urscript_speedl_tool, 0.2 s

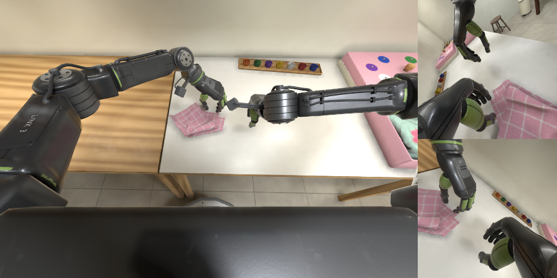R 148 485 336, -1 100 -1, 10 1 100, 28, tips 15 25 124, 21 69 125, 4 69 125, -13 69 122, -27 71 109. L 13 528 418, -1 100 1, -99 -1 15, 28, tips 15 -25 124, 21 -69 125, 4 -68 125, -13 -69 122, -28 -71 109. Base. Head 0 62. Camera 568, 0 88 47, 100 0 0

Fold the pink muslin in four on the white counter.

speedl(in_tool([0.000, 0.000, 0.000, 0.00, 0.00, 0.00]), a=5) # right
rq_move(179) # right
set_thumb([0.000, 0.000, 0.000]) # right
set_index([0.000, 0.000, 0.000]) # right
set_middle([0.000, 0.000, 0.000]) # right
set_ring([0.000, 0.000, 0.000]) # right
set_little([0.000, 0.000, 0.000]) # right
speedl(in_tool([-0.001, 0.002, 0.031, 0.00, 0.00, 0.00]), a=5) # left
rq_move(180) # left
set_thumb([0.000, 0.000, 0.000]) # left
set_index([0.000, 0.000, 0.000]) # left
set_middle([0.000, 0.000, 0.000]) # left
set_ring([0.000, 0.000, 0.000]) # left
set_little([0.000, 0.000, 0.000]) # left
set_base([0.000, 0.000, 0.00])
set_head([0.00, 0.00])
